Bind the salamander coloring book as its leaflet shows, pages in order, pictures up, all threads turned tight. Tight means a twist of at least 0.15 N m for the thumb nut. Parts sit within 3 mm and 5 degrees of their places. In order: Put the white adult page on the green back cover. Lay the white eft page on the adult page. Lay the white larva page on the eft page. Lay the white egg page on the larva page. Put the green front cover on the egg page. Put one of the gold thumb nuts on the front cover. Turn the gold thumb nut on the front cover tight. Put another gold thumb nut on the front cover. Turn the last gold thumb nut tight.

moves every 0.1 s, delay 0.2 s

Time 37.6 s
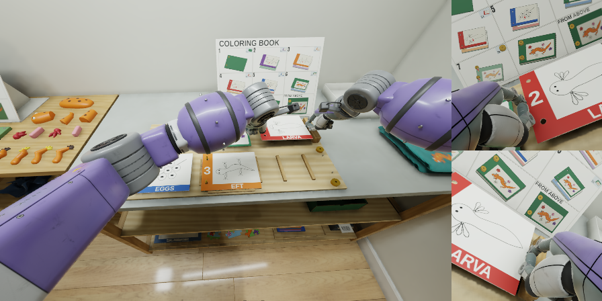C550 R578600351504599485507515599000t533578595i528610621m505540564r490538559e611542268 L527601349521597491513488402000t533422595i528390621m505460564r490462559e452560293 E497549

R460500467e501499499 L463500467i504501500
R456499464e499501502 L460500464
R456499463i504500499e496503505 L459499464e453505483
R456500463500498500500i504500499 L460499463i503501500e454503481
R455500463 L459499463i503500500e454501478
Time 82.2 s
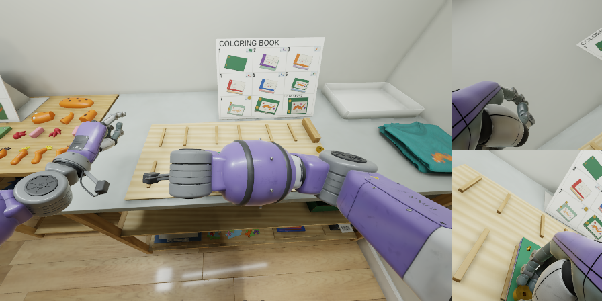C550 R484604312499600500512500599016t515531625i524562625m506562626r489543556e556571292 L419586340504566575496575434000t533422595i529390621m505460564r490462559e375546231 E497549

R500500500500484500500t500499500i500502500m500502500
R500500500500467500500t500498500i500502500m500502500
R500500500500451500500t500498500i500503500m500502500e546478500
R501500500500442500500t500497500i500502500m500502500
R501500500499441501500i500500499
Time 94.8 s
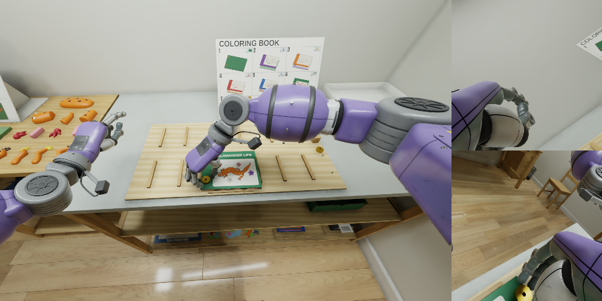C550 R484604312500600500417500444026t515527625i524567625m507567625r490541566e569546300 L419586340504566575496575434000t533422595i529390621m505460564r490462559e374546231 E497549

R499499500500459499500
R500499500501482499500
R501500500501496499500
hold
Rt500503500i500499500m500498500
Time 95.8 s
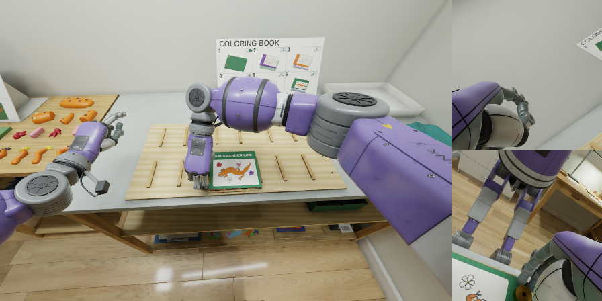C550 R484604312500600500480499402020t515529625i524564625m507564625r490541566e548546303 L419586340504566575496575434000t533422595i529390621m505460564r490462559e375546231 E497549

R500500500500504500500t500503500i499500500m500498499
R500500501500509500500t500508499i499498499m500495499r500500499
R500500501500516500500t501511498i499496498m499494498r500500497
R500501500500531500500t501509498
R500501500500546500500t501509497i499494498m499493497r500500497e544501494
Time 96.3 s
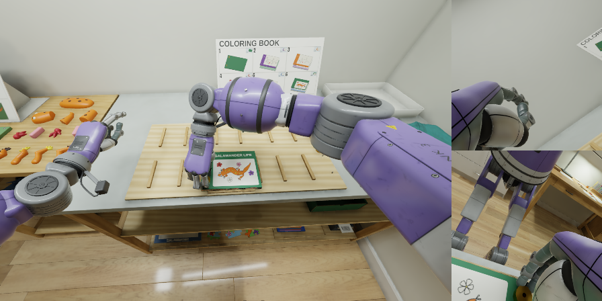C550 R484604312499600500474499403019t515528624i524562626m507563626r490541566e551546303 L419586340504566575496575434000t533422595i529390621m505460564r490462559e375546231 E497549

R501500501500556500500t501509498i499496499r500500497
R501500501500558500500t501510497i499495498
R501500501500554500500t501511497i499494498m500493497r500500497e540491489
R501500502500548500500m500492497
R501500501500544501500r500501497
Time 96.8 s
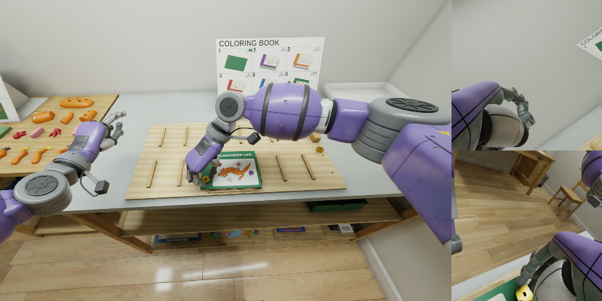C550 R484604312501600500413501451017t515530624i524562625m506563626r490541561e571546299 L419586340504566575496575434000t533422595i529390621m505460564r490462559e375546231 E497549

R501500501500543501500e516500493
R501500501500543500500t500511497r500501498
R500501501500545500500
R500500501501550500500r499501499
R500500501501554500500
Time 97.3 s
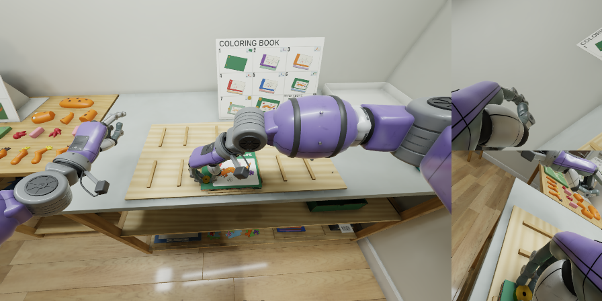C550 R485604312500600499402501521017t515530624i524561625m506563626r490542557e581544295 L419586340504566575496575434000t533422595i529390621m505460564r490462559e375546231 E497549

R500500502501557500500
R501500502501557500500e458523506
R501500501500559500500
R501500501500550499500
R501500500500530499500
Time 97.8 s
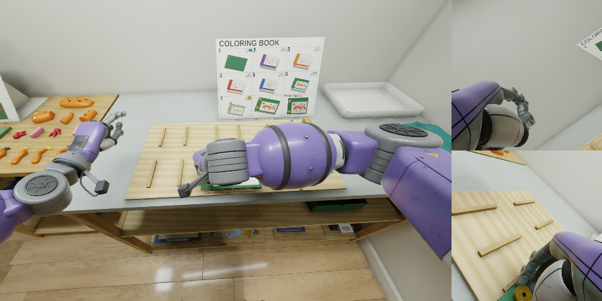C550 R484604312499600499466501594017t515530624i524561625m506562625r489543556e569557296 L419586340504566575496575434000t533422595i529390621m505460564r490462559e375546231 E497549

hold
hold
hold
R500500501500498499500t500508498i499498499m500497499
R500500501500496499500t500501500i500499500m500499500
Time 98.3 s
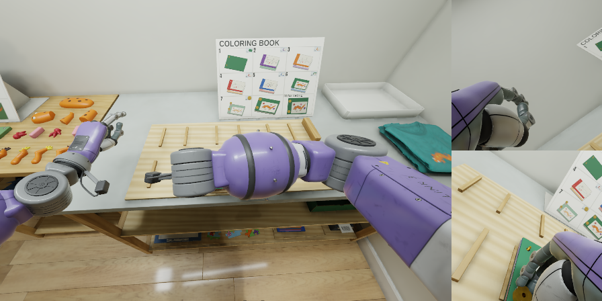C550 R485604312499600500512501599017t515529624i524560625m506561625r489543556e557563296 L419586340504566575496575434000t533422595i529390621m505460564r490462559e375546231 E497549

R501500501500490500500t500499500i500501500m500501500e509492502
R501500500500483500500t500499500i500502500m500502500
R500500500500466500500t500499500i500503500m500503500
R500500500500450500500t499498500i500503500m500503500e545479497
R501500500500442500500
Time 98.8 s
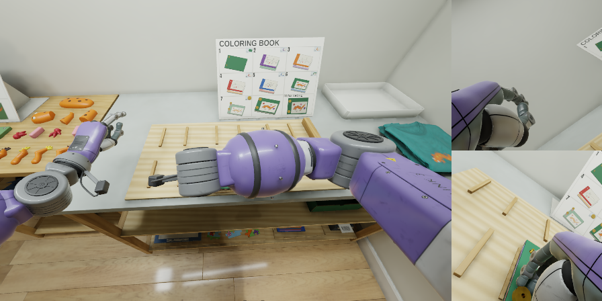C550 R485604312500600500499500600020t515527625i524562625m506562625r489543556e560561297 L419586340504566575496575434000t533422595i529390621m505460564r490462559e375546231 E497549

R500500499499441500500e541471495
R500500499499444501500t500501500i500502500m500502500r500498504
R499499499499449502500r500499505e516466502
R500499500499452502500r500499505
R500499501500457501500r501499505
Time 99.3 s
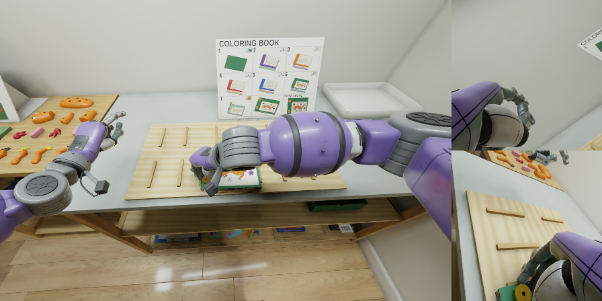C550 R485605312502600500420502560025t515525625i524565625m506566625r489542557e579549295 L419586340504566575496575434000t533422595i529390621m505460564r490462559e375546231 E497549

R499499501500458501500r501499504
R499499501500457501500
R499499500499454501500r500500502
R499500500499450501500i500501501
R499500499499445500500
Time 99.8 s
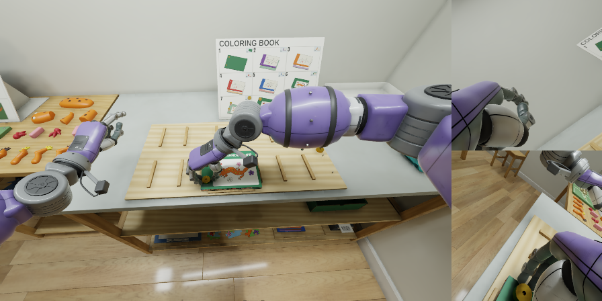C550 R485604312501600501401501485025t515526625i524566625m506567625r490540564e577541298 L419586340504566575496575434000t533422595i529390621m505460564r490462559e375546231 E497549

R499500500500442500500
R500500500500441500500
R500499500500447500500e449496506
R500499500500468499500
R500500500501488499500
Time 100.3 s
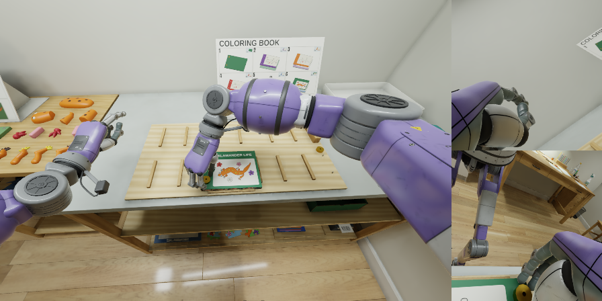C550 R484604312499600500445499416026t515526625i524567626m506567625r490540566e556546302 L419586340504566575496575434000t533422595i529390621m505460564r490462559e375546231 E497549

hold
hold
hold
Rt500503500i500497500m500499500
R500500501500501500500t500506500i500493500m500495500
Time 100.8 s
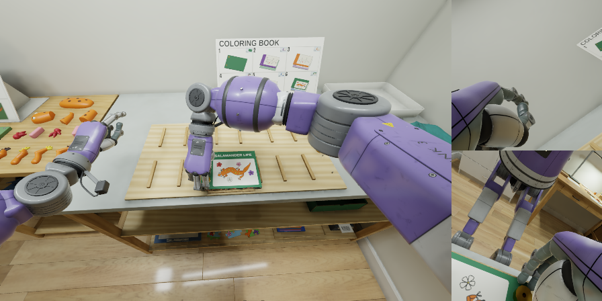C550 R484604312499600499481499402026t515526625i524567626m506567625r490540566e548545303 L419586340504566575496575434000t533422595i529390621m505460564r490462559e375546231 E497549

R500500501500502500500t500506500i500493500
R500500500500503500500t500503500i499492500m500495500
R500500500500504500500t500504499i499496499m500499499
R500500500500505500500t501509497i499495498m500497498r500500499
R500501500500510500500t502514496i499493497m500495498r500500497
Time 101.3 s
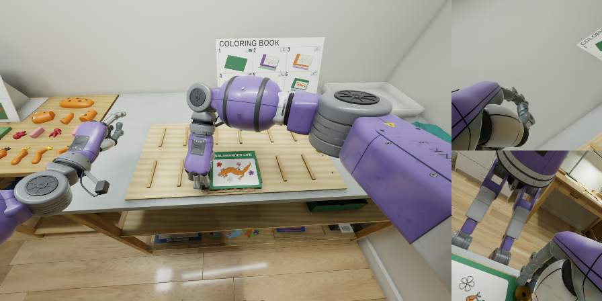C550 R484604312500600500478499402018t515529625i524561627m506563626r490540566e549545303 L419586340504566575496575434000t533422595i529390621m505460564r490462559e375546231 E497549

R500500500500518500500t502515496m500494498
R500500500500534500500i498492497m500494498r500500497e532500497
R500500501500548500500r500500497
R501500501500556500500t503514496
R501500501500556500500r500500497e547493489
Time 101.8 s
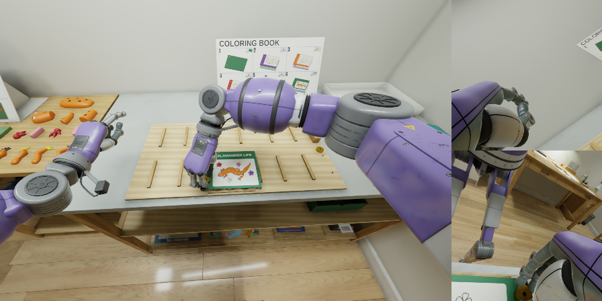C550 R484604312500600500444500417016t514531625i525561626m506563625r490540562e557546302 L419586340504566575496575434000t533422595i529390621m505460564r490462559e375546231 E497549

R500500501500551501500
R500500501500545501500i498491497r500501497
R500500501500543501500
R500500500500541500500e514498494
R500500500500541500500r500501499
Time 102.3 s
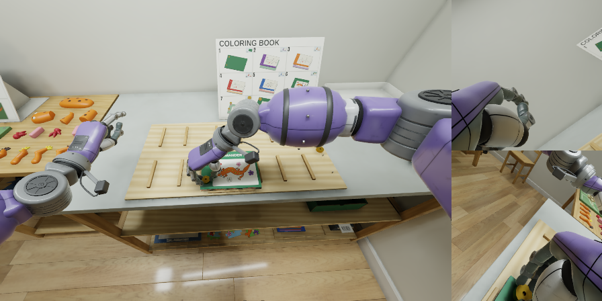C550 R484604312501600500401500485016t515531624i525562626m506563625r490541559e577542298 L419586340504566575496575434000t533422595i529390621m505460564r490462559e374546231 E497549

R500500501500544500500
R500500501500549500500
R500500501501555500500r500501499
R500500502501556500500e469525505
R500500502501558500500
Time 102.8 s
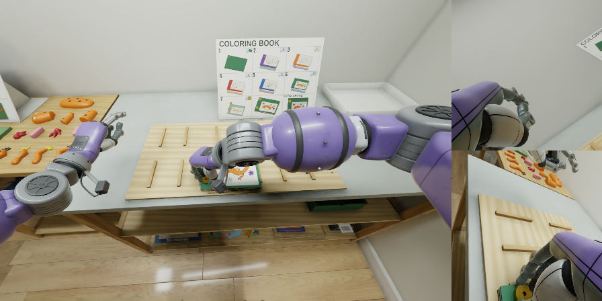C550 R485605312501600499424501565016t515531624i525562626m506562625r490542557e579547295 L419586340504566575496575434000t533422595i529390621m505460564r490462559e375546231 E497549

R500500502501558500500e450522506
R500499501501550500500
R500499501500530499500
R501500501
hold
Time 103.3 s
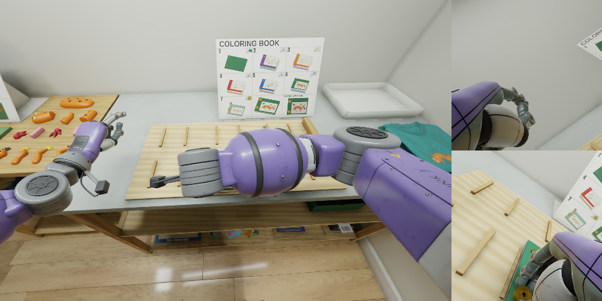C550 R485604312499600500501500600016t515530625i524561625m506562625r490543556e560559297 L419586340504566575496575434000t533422595i529390621m505460564r490462559e375546231 E497549

hold
R500500501500498499500t501509498i499495499m500498499
R500500501500495499500t500502500i500499500m500499500
R500500501500490500500t500499500i500501500m500501500
R500500501500483500500t500499500i500502500m500502500
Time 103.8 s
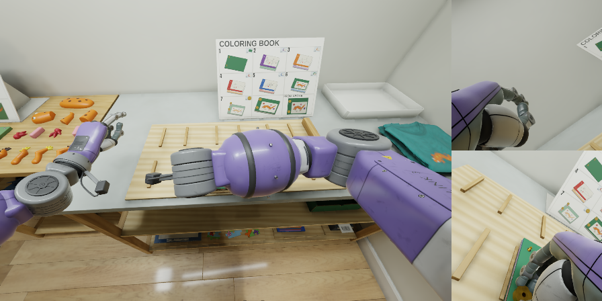C550 R485604312500600500509500600017t515530625i524561626m506562625r490543556e557561297 L419586340504566575496575434000t533422595i529390621m505460564r490462559e375546231 E497549

R500500501500467500500t500499500i500503500m500503500e531484500
R500501500500452500500t499499500i500503500m500503500
R501501500500443500500t499497499i500503500m500503500e547475494
R501500499499440500500
R500500499499445500500i500502500e528471497
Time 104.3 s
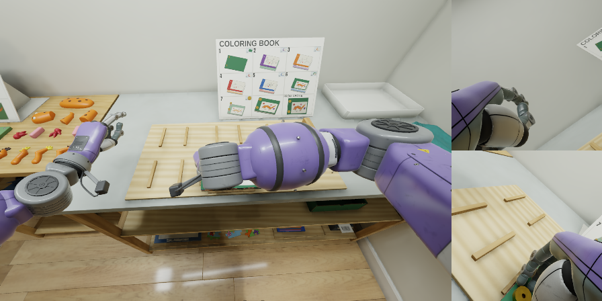C550 R484604313500600500467500594023t516526625i524564626m506565625r490543556e569555297 L419586340504566575496575434000t533422595i529390621m505460564r490462559e375546231 E497549

R499499499499451501500t500501500i500502500r500499504e514466502
R500499501499455501500r500497506
R500499502500457501500t500502500i499501500r500497507
R500499501500460502500r500499505
R499499501499459501500t500501500r500500504e488510504
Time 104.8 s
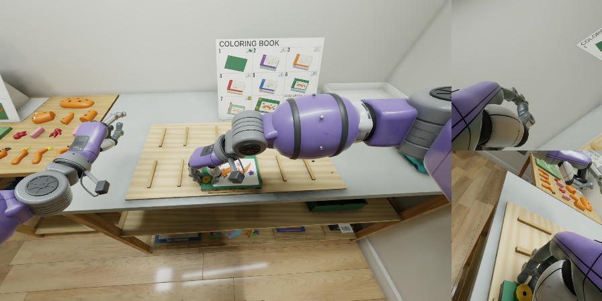C550 R485605312502600500405502530027t515525625i524567626m506566625r490542559e580540297 L419586340504566575496575434000t533422595i529390621m505460564r490462559e375546231 E497549

R499500500499455500500m500501500e480526504
R499500500499450500500r500500502
R500500500499445501500
R499499500500443501500
R499500499500441500500e444498510
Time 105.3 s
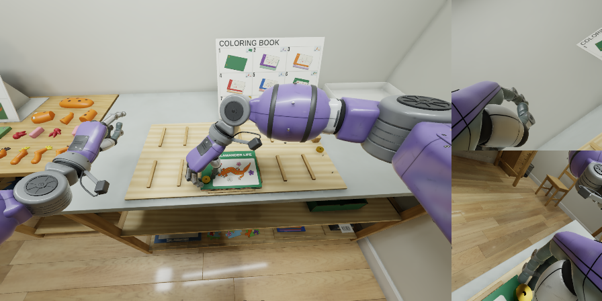C550 R485604312500600500416500446026t515526625i523567626m506567625r490540566e572545299 L419586340504566575496575434000t533422595i529390621m505460564r490462559e374546231 E497549

R500500499500447499500
R500500500500467499500
R500500501501487499500
R501500501
hold
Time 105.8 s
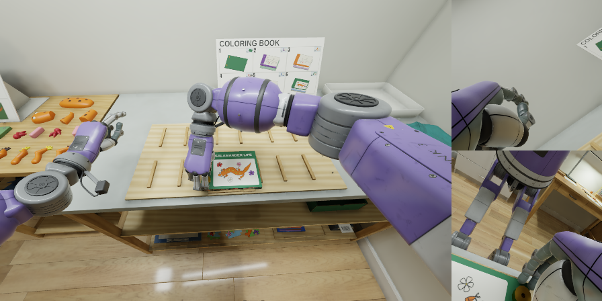C550 R485604312499600499481499402026t515526625i523567626m506567625r490540566e549546303 L419586340504566575496575434000t533422595i529390621m505460564r490462559e375546231 E497549

Rt500504500i500495500m500497500
Rt500505500i500494500m500495500
R500500500500501500500t500505500i500494500
R500500500500502500500t500500499i500496500m500495500
R500500500500503500500t500500499i500499499m500498500
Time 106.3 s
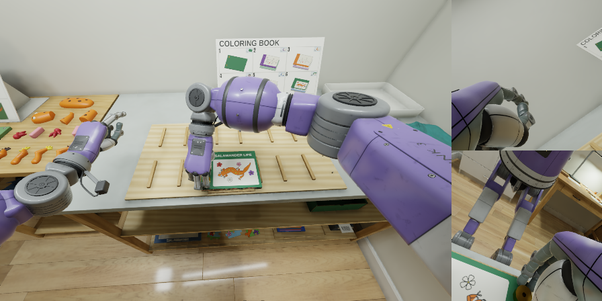C550 R485604312500600500481500402020t515529625i524564626m506564625r490540566e548546303 L419586340504566575496575434000t533422595i529390621m505460564r490462559e375546231 E497549

R500500500500504500500t500507498i500496498m500498499
R500500501500506500500t501513497i499494498m500497498r500500497
R500500501500511500500t501516497i499492498m500495498
R500500500500519500500t502514497m500495498r500500497e518499499
R500500500500535500500i498491498m500494498r500500497
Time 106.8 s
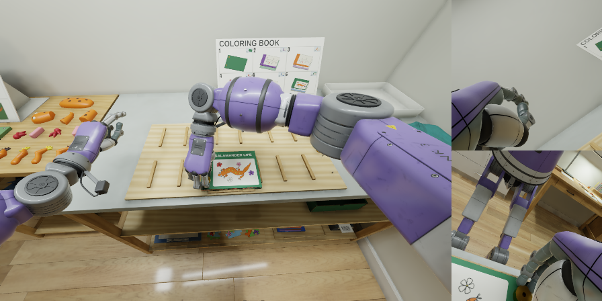C550 R485604312500600500475500403018t515530624i524562625m506563625r490540565e550546303 L419586340504566575496575434000t533422595i529390621m505460564r490462559e375546231 E497549

R501500500500549500500r500500497
R501500500500557500500i498491497e552499489
R501501501500556500500r500500497
R501501501500550501500e537488490
R501500501500546501500
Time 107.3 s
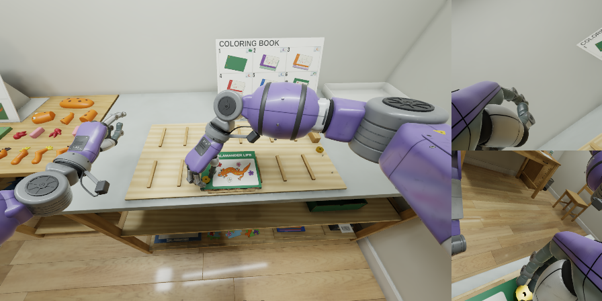C550 R484604312501600500416501446017t514531624i524562626m506563625r490540560e567547300 L419586340504566575496575434000t533422595i529390621m505460564r490462559e374546231 E497549

R501500501500543500500t503512496r500501498e521493493
R501501501500543500500
R501501500500543500500
R501500500500545500500r500501499
R500500501501548500500
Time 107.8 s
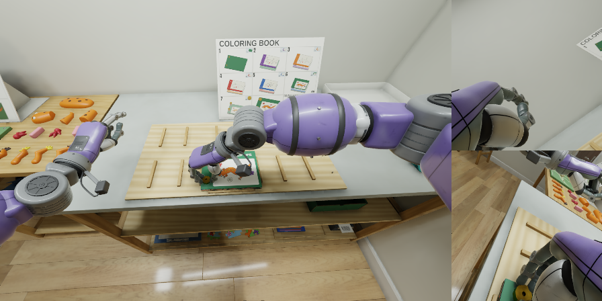C550 R485604312501600499403501523017t515531624i524563626m506562625r490541557e580543296 L419586340504566575496575434000t533422595i529390621m505460564r490462559e375546231 E497549

R500500501501552500500
R500500501501555500500
R500500501500557500500e458524506
R501500501500557500500
R501500500501545499500
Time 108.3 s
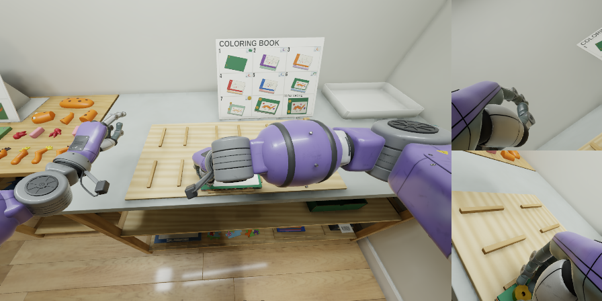C550 R485604312500600499457501590017t516531624i524563626m506562625r490542556e574554295 L419586340504566575496575434000t533422595i529390621m505460564r490462559e375546231 E497549

R500500500501524499500
hold
R501500500
hold
Rt501507498i499496499m500498499
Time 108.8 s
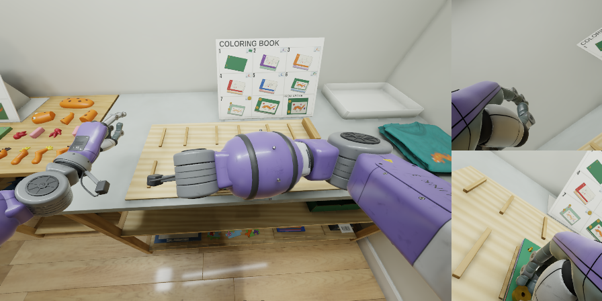C550 R485605312499600500507500600017t516530624i524562626m506561625r490542556e558562296 L419586340504566575496575434000t533422595i529390621m505460564r490462559e375546231 E497549

R501500500500497500500t499500500i500499500m500499500
R501500500500493500500t500499500i500501500m500501500
R500500500500488500500t500499500i500502500m500502500e511491502
R500500501499476500500t500498500i500502500m500503500
R500500501499459500500t500498500i500503500m500503500
R500500500500446500500t500497500m500503500e546477495
